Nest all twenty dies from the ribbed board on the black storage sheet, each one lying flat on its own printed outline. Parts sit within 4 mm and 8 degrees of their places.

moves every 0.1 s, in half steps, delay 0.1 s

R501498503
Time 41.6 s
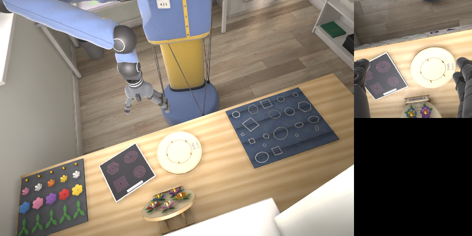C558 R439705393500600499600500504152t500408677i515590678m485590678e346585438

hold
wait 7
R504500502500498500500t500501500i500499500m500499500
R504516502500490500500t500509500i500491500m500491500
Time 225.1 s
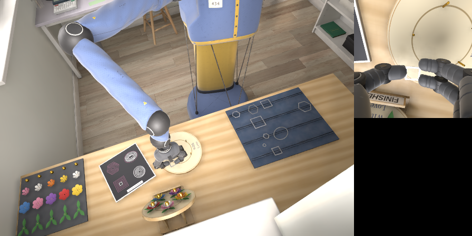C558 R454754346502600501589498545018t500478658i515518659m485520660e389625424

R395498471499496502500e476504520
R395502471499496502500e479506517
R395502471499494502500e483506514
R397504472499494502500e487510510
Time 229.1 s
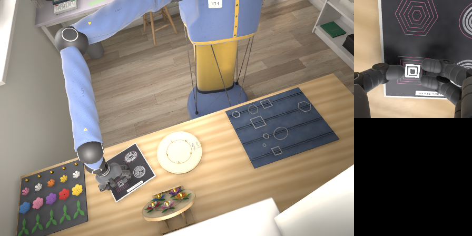C558 R395762329501600501584499554026t500475658i515523660m485523660e381634430

R505490502t500495500i500506500m500506500
R514480504
R534472508
R562470514
R587472516500502500500
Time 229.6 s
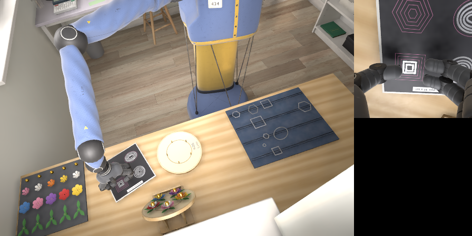C558 R398759329501600501584499554035t500470658i515528660m485529660e381632431

R601478518500504500500e518492484
R607486519502504501500e525492478
R609488520502504501500e529498474
R609490522501506498500e526504476
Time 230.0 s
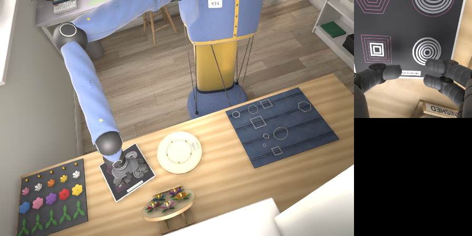C558 R421755333500600500585500552036t500470658i515529660m485529660e385629428

R609492522501506498500e528502475
R609492522
R609492522500504500500
R609494520500506500500
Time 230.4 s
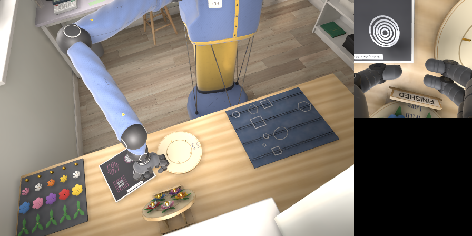C558 R441754336501600501587499549036t500470658i515529660m485529660e389628424

R607496519e543504467
R611496521501504498500e548502465
R609496520501506498500e551506464
R609496520e550508465
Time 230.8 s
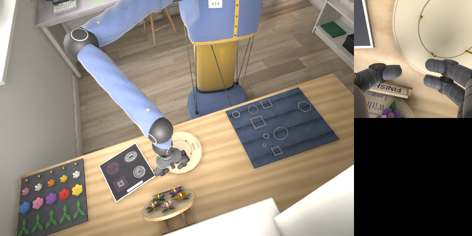C558 R467754341501600500589499545036t500470658i515529660m485529660e400629415

R609498522500504500500e558510462
R607498521500504500500e560512463
R609496520500506500500e562512464
R609498520e563508467
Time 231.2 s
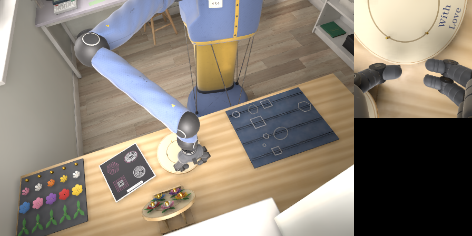C558 R490754344500600501591499542036t500470658i515529660m485529660e413630407

R609500522500504500500e567510466
R609500522500506500500e569516467
R611500521e575514468
R611500521500504500500e576510470
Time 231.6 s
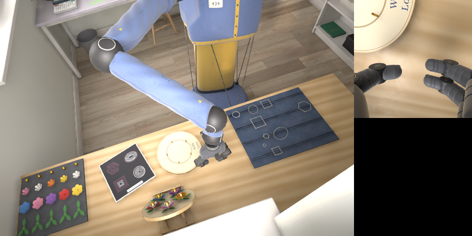C558 R513754348500600501592500538036t500470658i515529660m485529660e428631400

R611498521498504499500e586490473
R609498520498506499500e592482475
R609500520e593490478
R609500522501504498500e585508481
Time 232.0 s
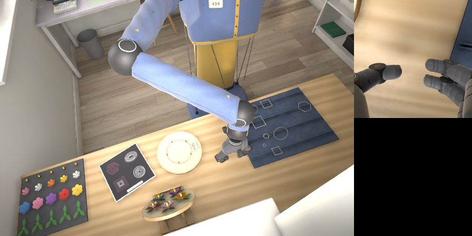C558 R534755351500600500593500536036t500470658i515529660m485529660e443629396

R607500521500506500500e589516482
R607500519500506500500e590518485
R609500520498504499500e593518488
R607502521498504499500e591518492
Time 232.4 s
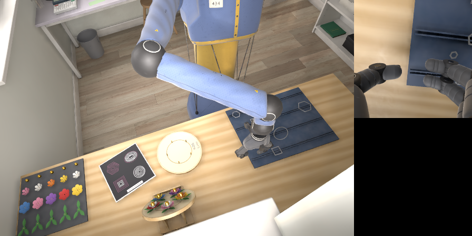C558 R556755355500600501595500532036t500470658i515529660m485529660e462630392

R597504519498504499500e583518495
R587506516500504500500e573520497
R569508513500504500500e564518500
R548512510
